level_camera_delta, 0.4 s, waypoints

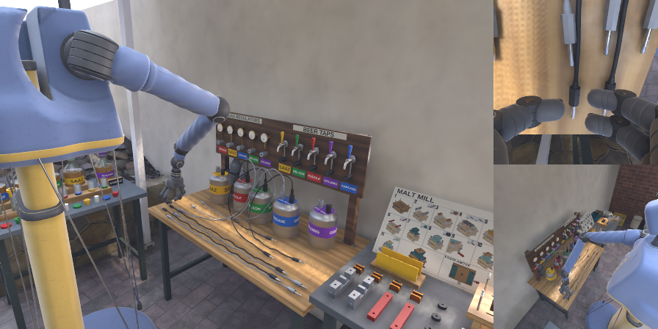R -438 797 1711, -19 98 10, -70 -7 -71, 22, tips 0 -23 159, 15 22 160, -15 22 160. Base. Camera 845, 1 31 95, 100 -2 0

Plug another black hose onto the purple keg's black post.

R499543500501502500501t500499500i500500500m500501500 B500500500
